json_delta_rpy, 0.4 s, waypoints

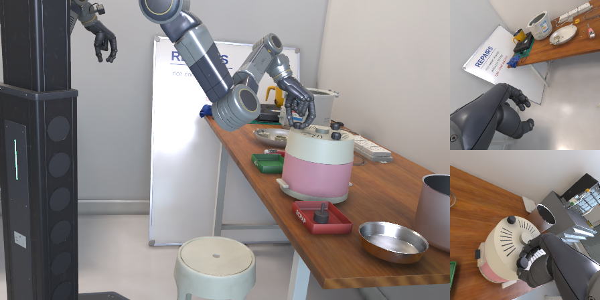R 434 -444 208, 0 0 -100, 13 -99 0, 19, tips 15 30 124, 24 64 125, 6 65 125, -10 43 56, -22 42 51. L 386 310 313, 0 0 -100, -100 9 0, 23, tips 15 -28 124, 24 -66 126, 7 -66 125, -10 -40 66, -22 -39 60. Base. Camera -731 -883 460, 83 48 -28, 52 -85 9

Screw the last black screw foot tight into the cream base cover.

{"right": {"position": {"x": -0.2, "y": -0.3, "z": 1.1}, "rotation": {"roll": 0.0, "pitch": 0.1, "yaw": 9.5}, "grip": 0.26, "thumb": {"thumb_x": 0.0, "thumb_y": -3.3, "thumb_z": 0.1}, "index": {"index_x": 0.2, "index_y": 3.1, "index_z": 0.0}, "middle": {"middle_x": 0.1, "middle_y": 3.0, "middle_z": 0.1}, "ring": {"ring_x": -0.1, "ring_y": -0.2, "ring_z": 0.1}, "little": {"little_x": 0.5, "little_y": -0.4, "little_z": 0.1}}, "left": {"position": {"x": -0.4, "y": 0.1, "z": 0.1}, "thumb": {"thumb_x": -0.2, "thumb_y": 0.2, "thumb_z": 0.0}, "index": {"index_x": 0.0, "index_y": 0.1, "index_z": 0.0}, "middle": {"middle_x": 0.0, "middle_y": -0.1, "middle_z": 0.0}, "ring": {"ring_x": -0.1, "ring_y": 0.1, "ring_z": -0.1}, "little": {"little_x": 0.3, "little_y": 0.0, "little_z": 0.1}}}
